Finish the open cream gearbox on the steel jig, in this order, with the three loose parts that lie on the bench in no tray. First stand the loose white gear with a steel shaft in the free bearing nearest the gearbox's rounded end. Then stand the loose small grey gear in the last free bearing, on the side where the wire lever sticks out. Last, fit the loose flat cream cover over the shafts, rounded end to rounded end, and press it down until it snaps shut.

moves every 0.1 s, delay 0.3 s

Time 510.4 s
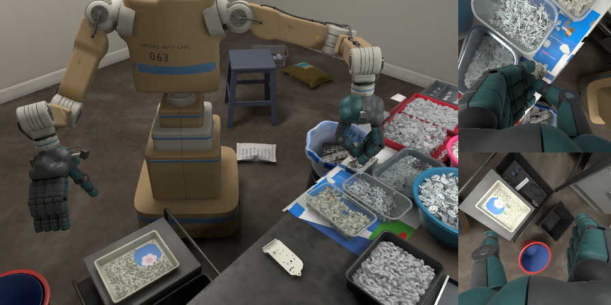C539 R392692425522591465476471407156t500404681i543593684m514593684r486593684l457593684e360671518 L600668458510597478404515523000t500509677i543491682m514491682r486491682l457491682e598621553

hold
hold
L500498502
hold
hold
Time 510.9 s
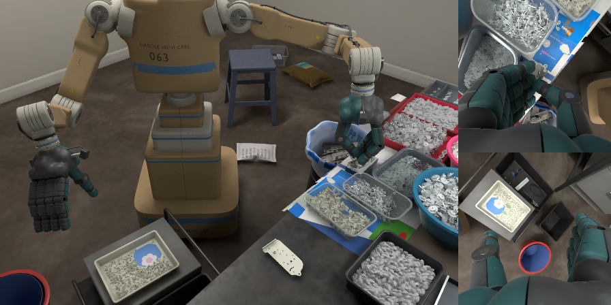C539 R392692425522591465476471407156t500404681i543593684m514593684r486593684l457593684e360671518 L600668458510597478404515523000t500509677i543491682m514491682r486491682l457491682e598622553

hold
hold
hold
hold
hold
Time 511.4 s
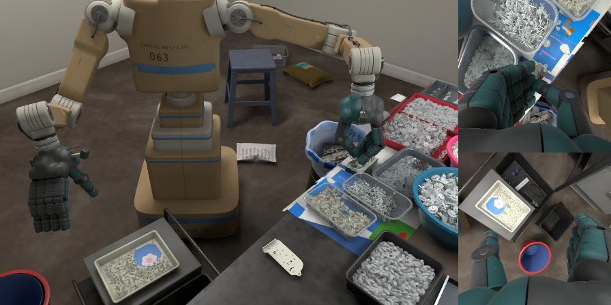C539 R392692425522591465476471407156t500404681i543593684m514593684r486593684l457593684e360671518 L600668458510597478404515523000t500509677i543491682m514491682r486491682l457491682e598621553

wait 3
L499499502
hold
hold
L500497501
hold
L499497502
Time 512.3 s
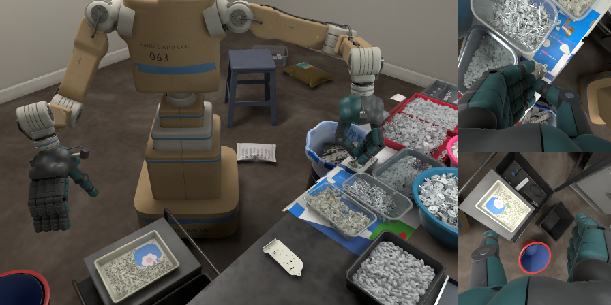C539 R392692425522591465476471407156t500404681i543593684m514593684r486593684l457593684e360671518 L600668458510597478404515523000t500509677i543491682m514491682r486491682l457491682e598621553

hold
hold
hold
L500499502
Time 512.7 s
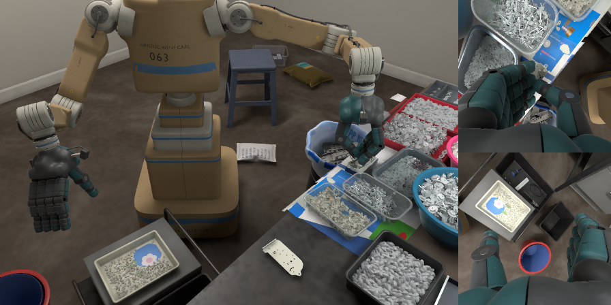C539 R392692425522591465476471407156t500404681i543593684m514593684r486593684l457593684e360671518 L600668458510597479404515523000t500509677i543491682m514491682r486491682l457491682e598621553

hold
L499499502
hold
hold
